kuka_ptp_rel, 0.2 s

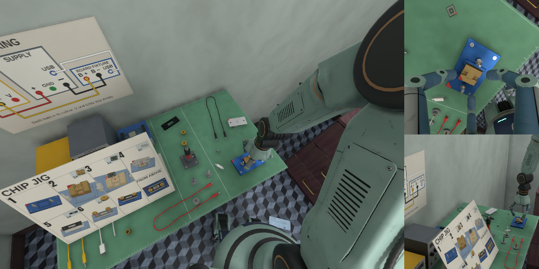R joints -7 22 136 -3 14 156, 317 41 51, 1 0 -100, -84 -55 -1, 61, tips 0 -39 141, 33 19 139, -33 19 140. Torso joints 277. Base. Camera 38 219 709, 49 7 -87, 13 -99 0

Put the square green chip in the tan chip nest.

PTP_REL {A1 -0.02, A2 -1.46, A3 0.10, A4 0.22, A5 1.36, A6 -0.21}
GRIP(59.6)
SET_thumb({thumb_x 0.0, thumb_y 1.3, thumb_z -0.4})
